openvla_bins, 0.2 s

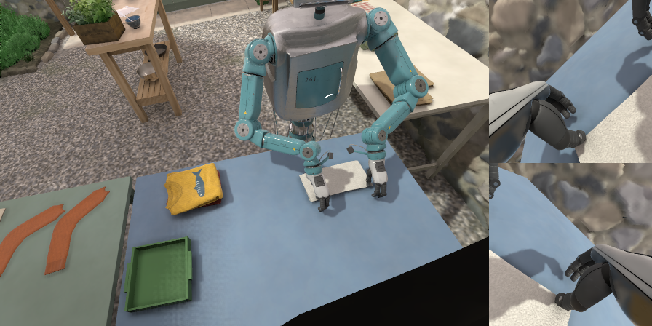R 307 157 977, 14 68 72, 14 70 -70, 36, tips 15 21 125, 21 72 126, 4 73 125. L 520 107 983, 13 68 72, -14 -70 70, 36, tips 15 -21 124, 21 -72 125, 4 -73 125. Base. Camera 938, -12 -59 -80

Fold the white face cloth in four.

128 127 118 131 127 128 96 128 128 128 128 128 128 128 128 128 128 127 117 132 128 127 96 128 128 128 128 128 128 128 128 128 128 128 128
